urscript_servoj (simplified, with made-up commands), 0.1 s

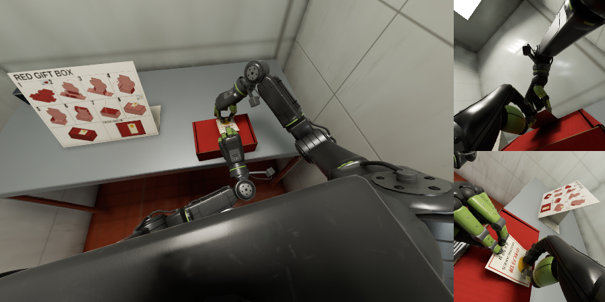R joints 40 24 -28 90 66 -90 -44, 496 -129 897, -1 -3 -100, 21 98 -3, 10, tips 15 34 124, 24 59 125, 6 60 125, -10 40 66, -22 39 60. L joints 17 -3 -80 87 92 81 -84, 411 -123 920, 93 -5 -37, -38 -9 -92, 0, tips 15 -39 124, 23 -49 125, 6 -51 125, -10 -42 57, -22 -41 52. Torso joints 445. Base. Head -15 61. Camera 85 -19 1396, 46 -13 -88, -26 -96 0
right: servoj([0.6937, 0.4252, -0.4827, 1.5631, 1.1500, -1.5784, -0.7764])
right: rq_move(228)
right: set_thumb([0.015, 0.034, 0.124])
right: set_index([0.024, 0.059, 0.125])
right: set_middle([0.006, 0.060, 0.125])
right: set_ring([-0.010, 0.040, 0.066])
right: set_little([-0.022, 0.039, 0.060])
left: servoj([0.2978, -0.0537, -1.3983, 1.5113, 1.5979, 1.4112, -1.4676])
left: rq_move(255)
left: set_thumb([0.015, -0.039, 0.124])
left: set_index([0.023, -0.049, 0.125])
left: set_middle([0.006, -0.051, 0.125])
left: set_ring([-0.010, -0.042, 0.057])
left: set_little([-0.022, -0.041, 0.052])
set_torso([0.445])
set_base([0.000, 0.000, 0.0000])
set_head([-0.2679, 1.0709])

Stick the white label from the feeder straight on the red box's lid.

right: servoj([0.6811, 0.4205, -0.4896, 1.5353, 1.1404, -1.5511, -0.8057])
right: set_little([-0.021, 0.039, 0.060])
left: servoj([0.2985, -0.0538, -1.3976, 1.5112, 1.6006, 1.4114, -1.4685])
left: set_thumb([0.016, -0.046, 0.121])
left: set_middle([0.006, -0.048, 0.123])
left: set_ring([-0.010, -0.041, 0.058])
left: set_little([-0.021, -0.042, 0.052])
set_base([0.000, 0.000, 0.0002])
set_head([-0.2654, 1.0700])
